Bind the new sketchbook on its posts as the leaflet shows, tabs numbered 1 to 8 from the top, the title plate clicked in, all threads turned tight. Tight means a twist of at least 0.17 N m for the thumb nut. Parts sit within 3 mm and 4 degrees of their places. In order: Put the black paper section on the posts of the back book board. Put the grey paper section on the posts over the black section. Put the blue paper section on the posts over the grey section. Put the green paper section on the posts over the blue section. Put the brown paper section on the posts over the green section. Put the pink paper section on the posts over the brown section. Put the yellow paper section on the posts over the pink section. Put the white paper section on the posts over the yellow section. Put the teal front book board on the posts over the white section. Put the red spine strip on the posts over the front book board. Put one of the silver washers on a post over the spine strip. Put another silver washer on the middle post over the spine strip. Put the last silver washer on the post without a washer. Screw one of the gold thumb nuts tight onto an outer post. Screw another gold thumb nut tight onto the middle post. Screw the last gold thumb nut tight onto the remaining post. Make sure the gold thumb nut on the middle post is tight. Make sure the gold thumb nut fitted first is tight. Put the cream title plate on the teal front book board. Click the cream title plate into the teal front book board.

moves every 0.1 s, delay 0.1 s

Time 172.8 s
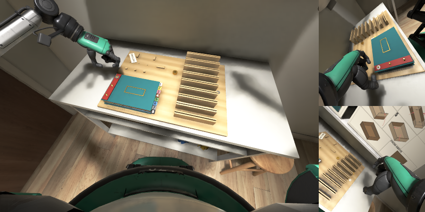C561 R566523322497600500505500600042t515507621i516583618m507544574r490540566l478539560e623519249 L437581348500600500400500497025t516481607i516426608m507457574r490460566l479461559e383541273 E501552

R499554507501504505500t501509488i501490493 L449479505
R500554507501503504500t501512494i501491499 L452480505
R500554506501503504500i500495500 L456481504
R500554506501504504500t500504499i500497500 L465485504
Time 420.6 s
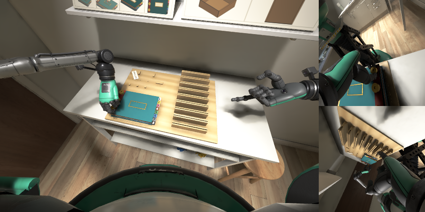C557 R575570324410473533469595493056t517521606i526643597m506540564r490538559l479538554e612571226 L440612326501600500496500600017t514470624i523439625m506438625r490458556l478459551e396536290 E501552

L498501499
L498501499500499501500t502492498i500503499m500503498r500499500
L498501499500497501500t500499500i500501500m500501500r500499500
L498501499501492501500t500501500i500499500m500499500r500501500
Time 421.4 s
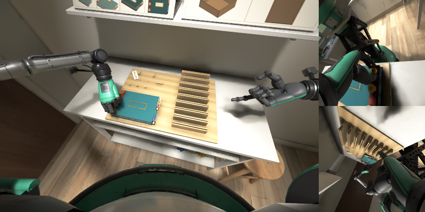C557 R575570324410473533469595494056t517521606i526643597m506540564r490538559l479538554e612571226 L440612325499600500458500591023t513473624i524436625m506435625r490458556l478459551e391537285 E501552

L500499500501449500500t501502500i500497500r500500501l500500501
L501499499501449500500t501500500i500497500m500498500r500500503l500500503
L501499499500448500500r500501503l500501503e474495463
L500499500501448500500t501500500r500501507l501502505
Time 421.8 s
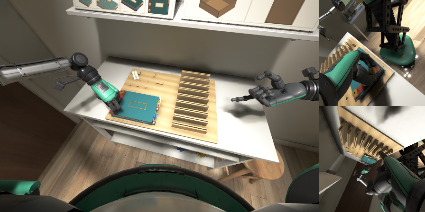C557 R575570324410473533469595494056t517521606i526643597m506540564r490538559l479538554e612571226 L440612325499600499407499538027t514475624i524433625m506432625r490459559l478459554e380536272 E501552

L500499500501448500500t501500500l500501503
L501500499501449500500l500500503
L501499500501453500500r500500502l500500502
L501499500501457500500r500500502
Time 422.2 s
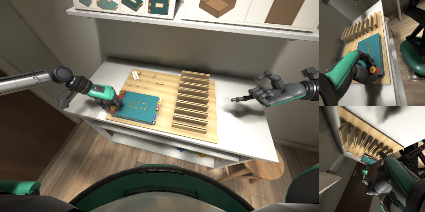C557 R575570324410473533469595494056t517521606i526643597m506540564r490538559l479538554e612571226 L440612326499600499406498467028t515475624i524432625m506432625r490459565l478460558e373534257 E501552

L501499500501461500500
L501499500501464500500l501500501
L501499500501465500500
L500500500501464500500
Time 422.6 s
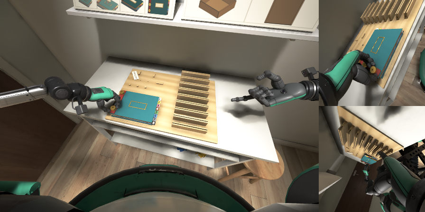C557 R575570324410473533469595494056t517521606i526643597m506540564r490538559l479538554e612571226 L440612325499600499436499423028t515475624i524432625m506432625r490459566l479460559e371533250 E501552

L500499501500463500500l500501501
L500499501501461500500
L500499502501456500500
L500499501501451500500
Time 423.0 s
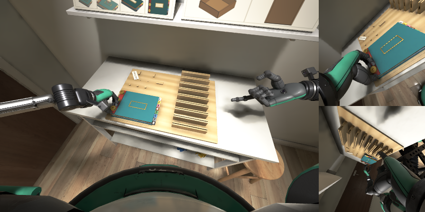C557 R575570324410473533469595494056t517521606i526643597m506540564r490538559l479538554e612571226 L440612325500600499488499401028t515475624i524432625m506432625r490460566l478461560e372535253 E501552

L500499501500449501500e516513540
L500501501500449501500
L499501502500456501500
L500501500500466501500
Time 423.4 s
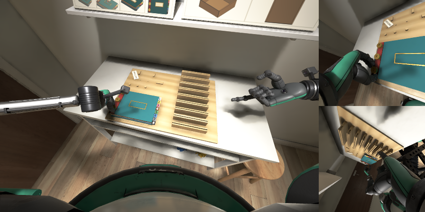C557 R575570324410473533469595493056t517521606i526643597m506540564r490538559l479538554e612571225 L440612326501600500555500416028t515475624i524432625m506432625r490460566l478461560e379541268 E501552

L499500499499481501500
hold
hold
L500500500
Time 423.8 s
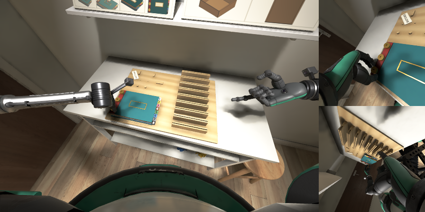C557 R575570324410473533469595494056t517521606i526643597m506540564r490538559l479538554e612571226 L440612325501600500568500427028t515475624i524432625m506432625r490460566l478461560e382543272 E501552

Lt500497500i500501500m500502500
Lt500495500i500503500m500504500
Lt500495500m500504500
Lt500495500i500503500m500504500
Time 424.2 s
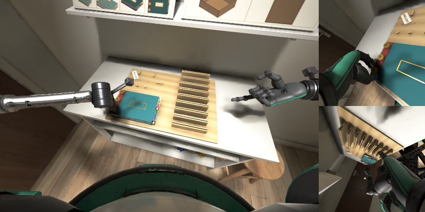C557 R575570324410473533469595494056t517521606i526643597m506540564r490538559l479538554e612571226 L440612325500600500568499427022t515472625i524435625m506435625r490460566l478461560e382543272 E501552

Lt500501500i500503501m500504501
Li500503500m500504500
Lt500496499i500499500m500501499
Lt501489497i500501499m500501498r500500498l501499498
Lt501484496i499504499m500503498r500500497
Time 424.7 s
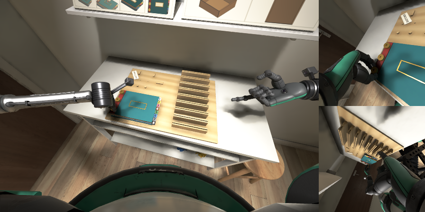C557 R575570324410473533469595494056t517521606i526643597m506540564r490538559l479538554e612571226 L440612325500600500568499427019t515471624i524436625m506437625r490460566l479461559e382543272 E501552

Lt501489497i499503499m500503499r500500497l501500497
L500500501500501500500t501489498i499504499m500504499r500500497l501500497
L499500501500511500500t501489497m500505498r500500497
L499500500500523500500r500500497l500500498
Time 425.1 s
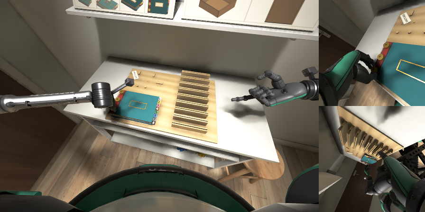C557 R575570324410473533469595494056t517521606i526643597m506540564r490538559l479538554e612571226 L440612325500600499563499423018t515470624i523436625m506438625r490460562l479461556e381542271 E501552

L499500500500536500500t502487496r500500497l500500498e481486470
L500500500500546499500t501487496i499505498l500500498
L500500500500552499500t500489497r500499497l500499498
L500501500500552499500t500488497l500499498
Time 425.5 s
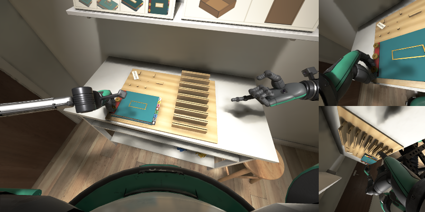C557 R575570324410473533469595494056t517521606i526643597m506540564r490538559l479538554e612571226 L440612326500600499507499400017t516468624i523435625m506438625r490460559l479460553e373537257 E501552

L500501499500547499500
L501501499500541499500i500506499r500499499l500499499
L501501499500538499500t499489497l500499499
L501501499500536499500
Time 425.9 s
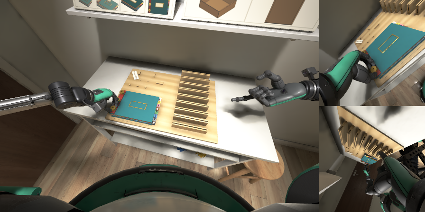C557 R575570324410473533469595494056t517521606i526643597m506540564r490538559l479538554e612571226 L439612326499600499447499415017t515468624i524435625m506437625r490458557l478459552e371534249 E501552

L500501499500536499500i499507498m500506498r499499499
L500501499499536500500
L500502499499538500500e505501518
L500501498500540499500
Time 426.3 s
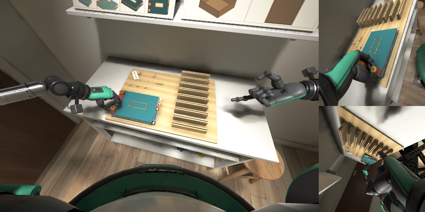C557 R575570324410473533469595494056t517521606i526643597m506540564r490538559l479538554e612571226 L439612326499600500412499452017t515468624i524436625m506437625r490458556l478459551e372534254 E501552

L500501498500544499500
L500501498499549500500
L500501498499552500500e519505540
L499501499499553500500
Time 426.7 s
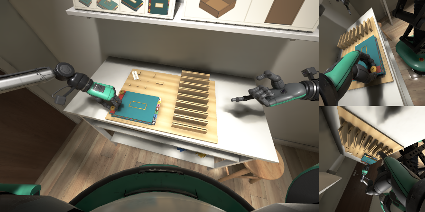C557 R575570324410473533469595493056t517521606i526643597m506540564r490538559l479538554e612571226 L440612326500600501402500518017t514468624i523436625m506437625r490458556l478459551e377536266 E501552

L499501499499553500500
L499501498499553501500e528504538
L498501499500553501500
L498501499500553501500t503488496
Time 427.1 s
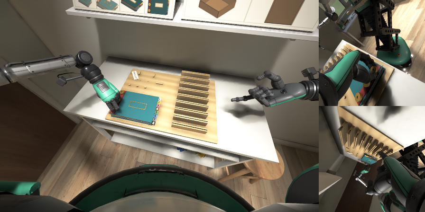C557 R575570324410473533469595493056t517521606i526643597m506540564r490538559l479538554e612571225 L440612326501600501442500581017t513468624i523436625m506437625r490458556l478459551e388538282 E501552

L498501499500547501500e524499524
L497501499500538501500
L497501499500525501500
hold
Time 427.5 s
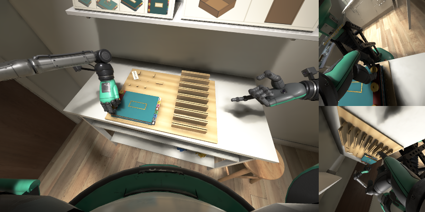C557 R575570324410473533469595493056t517521606i526643597m506540564r490538559l479538554e612571226 L440612326501600500494500600017t514469624i523437625m506438624r490458556l478459551e395538289 E501552

hold
Lt502488497i500504499m500504499
L497501500500498501500t501494499i500502500m500502500
L497501500500495501500t501500500i500499500m500500499
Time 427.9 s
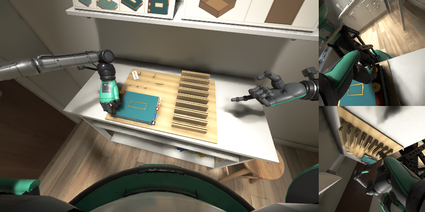C557 R575570324410473533469595494056t517521606i526643597m506540564r490538559l479538554e612571226 L440612326501600500495500600017t514470624i524437625m506438625r490458556l478459551e396538290 E501552

L497500500500486501500t500501500m500499500
L497500499501476501500t500501500i500498500m500498500
L498499499501463501500t500501500i500497500m500498500e481499483
L499499499501453501500t500502500m500498500
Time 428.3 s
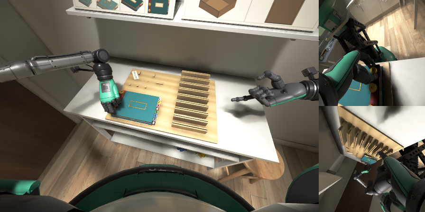C557 R575570324410473533469595494056t517521606i526643597m506540564r490538559l479538554e612571226 L440612326500600500463500593022t514472624i524435625m506435625r490458556l478459551e392538286 E501552

L500499500500448500500i500499500
L500499500500447500500e473496468
L500499500501447500500t501501500m500499500r500501501l500501501
L500499500501447500500t501501500i500499500r500501504l500501504
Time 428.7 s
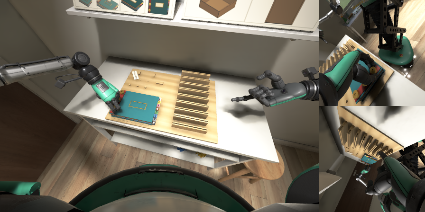C557 R575570324410473533469595494056t517521606i526643597m506540564r490538559l479538554e612571226 L440612326499600499410499543025t514473624i524433625m506434625r490458556l478459551e381537273 E501552

L501499500501447500500m500498500l500501503
L501499500501448500500
L501499500501451500500r500500502l501500502
L500499500501455500500t500501500
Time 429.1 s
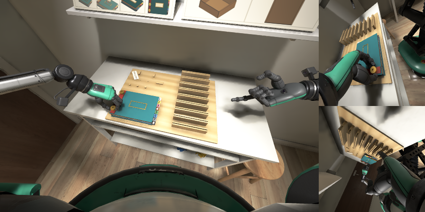C557 R575570324410473533469595494056t517521606i526643597m506540564r490538559l479538554e612571226 L440612326499600499404498472027t515474624i524432625m506432625r490459560l478460555e373535258 E501552

L501499500501459500500r500500502
L501499499501463500500r500500502l500500502
L501499500501465499500r500500502
L500499500501464500500i500499500r500500502l500500502
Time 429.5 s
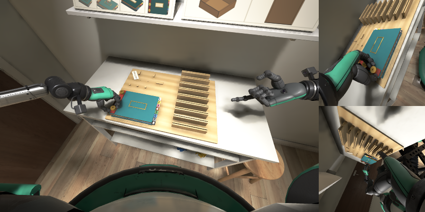C557 R575570324410473533469595494056t517521606i526643597m506540564r490538559l479538554e612571226 L440612326500600499433499425028t515475624i524432625m506432625r490459563l478460557e371534250 E501552

L500498501500463500500r500500502
L500498501500463500500
L500499501501458500500r500501501l501501501e505503517
L500499501501452501500r500501501
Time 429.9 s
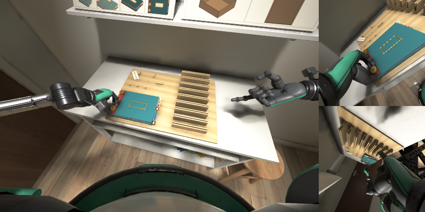C557 R575570324410473533469595494056t517521606i526643597m506540564r490538559l479538554e612571226 L440612325500600499483499402028t515475624i524432625m506432625r490459565l478460559e372535252 E501552

L500499502501449501500
L500501501500448500500
L500501501500454501500
L500501500500463501500
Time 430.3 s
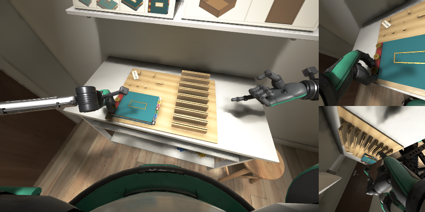C557 R575570324410473533469595494056t517521606i526643597m506540564r490538559l479538554e612571226 L440612326501600500551500414028t515475624i524432625m506432625r490460566l479461559e378540268 E501552

L500501499500477501500
L499500499499490501500
L499500500
hold
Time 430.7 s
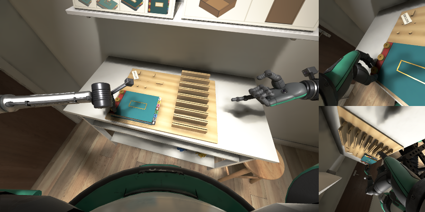C557 R575570324410473533469595494056t517521606i526643597m506540564r490538559l479538554e612571226 L440612326500600500568500427028t515475624i524432625m506432625r490460566l479461559e382542273 E501552

hold
L500500500500500500500
Lt500496500i500502500m501503500
L500500499t500495500i500503500m501504500
Lt500495500i500503500m500504500
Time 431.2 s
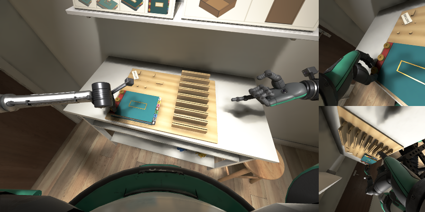C557 R575570324410473533469595494056t517521606i526643597m506540564r490538559l479538554e612571226 L440612326500600500568500427024t515472624i524433625m507434625r490460566l479461559e382542273 E501552

Lt500501500i500504500m500505500
Lm500505500
Li500504500m500505500
Li500504500m499500500
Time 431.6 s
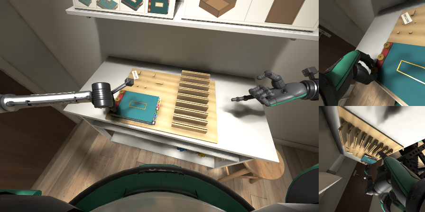C557 R575570324410473533469595494056t517521606i526643597m506540564r490538559l479538554e612571226 L440612326500600500568500427020t515473625i524437625m507439625r490460566l479461559e382542273 E501552

Li500504500m500499500
Lt501495499i499500500m500502499
Lt501491498i499502499m500505499r500500498l500500498
L501500500500503500500t501493499i500501499m500504499r500500497
L500500500500513500500i500503499r500500497l501500497e493493491
L500500500500526500500t501493498m500504498r500500497
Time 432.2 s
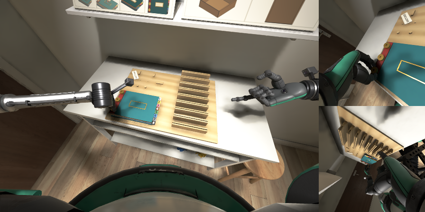C557 R575570324410473533469595494056t517521606i526643597m506540564r490538559l479538554e612571226 L440612326500600500565500424018t515471624i524437625m506440625r490460563l479461557e381541271 E501552

L501500500500539499500t500492498i499504499r500500497l501499498
L501500500500548499500r500500497l500499498
L501500500500552499500t500491498i499505498m500504498r500500497l500500498
L501501500500551500500t500490497m500505498l500500498
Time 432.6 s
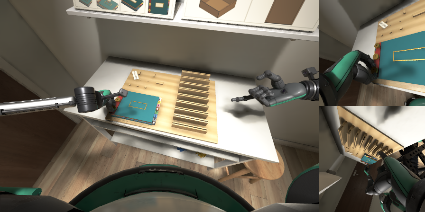C557 R575570324410473533469595494056t517521606i526643597m506540564r490538559l479538554e612571226 L440613326500600499512499401017t515471624i523437625m506440625r490460560l479460554e373536257 E501552

L501501499500545499500t500489497i499506498m500506498r500499497l500499498
L501501499500540499500l500499498
L501501499500537499500
L501501499499536499500r500499499l500499499
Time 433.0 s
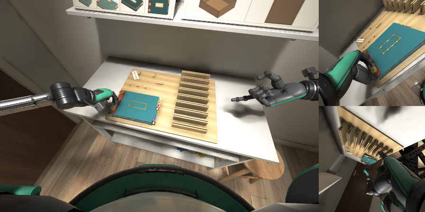C557 R575570324410473533469595494056t517521606i526643597m506540564r490538559l479538554e612571226 L440613326500600500451499413016t515470624i523438625m507440625r490459557l478459552e371534250 E501552

L501501499499536500500
L501501499500537500500
L500501498500538500500r499498499e505500517
L501500498499540499500
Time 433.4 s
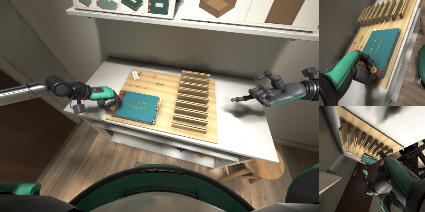C557 R575570324410473533469595494056t517521606i526643597m506540564r490538559l479538554e612571226 L440613327499600500414499449016t515470624i523438625m507440625r490458556l478458551e372534255 E501552

L500501499499545499500
L500501498499550499500
L500500498500552500500e519504538
L500500499500553500500
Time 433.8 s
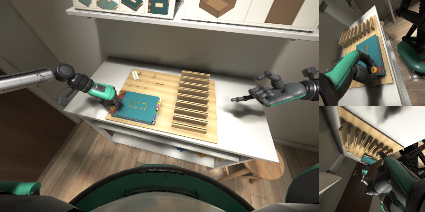C557 R575570324410473533469595494056t517521606i526643597m506540564r490538559l479538554e612571226 L440613326500600500400500503016t515470624i523438625m507440625r489457556l478458551e376536264 E501552

L499500499500553500500
L499500499499553500500t500493498i500504499m499505498e528503536
L499500499500552501500i500503499
L498500499500552501500
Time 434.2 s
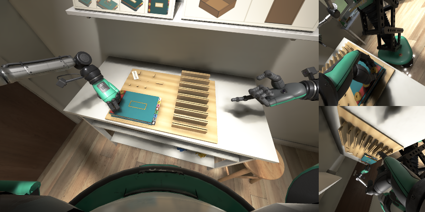C557 R575570324410473533469595494056t517521606i526643597m506540564r490538559l479538554e612571226 L441613326500600500438500578017t514471624i523438625m506440625r489457556l478458551e389537283 E501552

L498500500500545501500e523498522
L499500500499535500500
L499500500500521500500
hold
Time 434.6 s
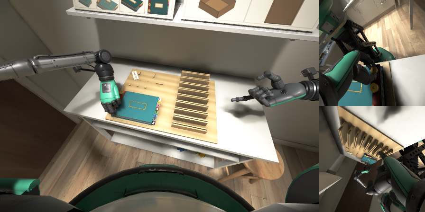C557 R575570324410473533469595494056t517521606i526643597m506540564r490538559l479538554e612571226 L440613326500600500492500600017t514471624i524437625m506440625r489457556l478458551e396537290 E501552

L499500500500502501500i500504499
Lt501491498
Lt501489497i499505499m500506497
L499500500
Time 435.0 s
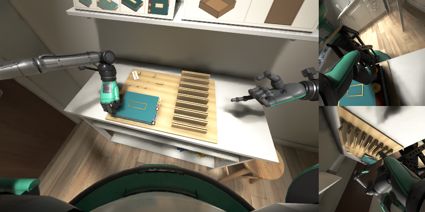C557 R575570324410473533469595494056t517521606i526643597m506540564r490538559l479538554e612571226 L440613326499600500497500600017t514471624i524438625m506440625r489457556l478458551e396537290 E501552

hold
hold
hold
hold
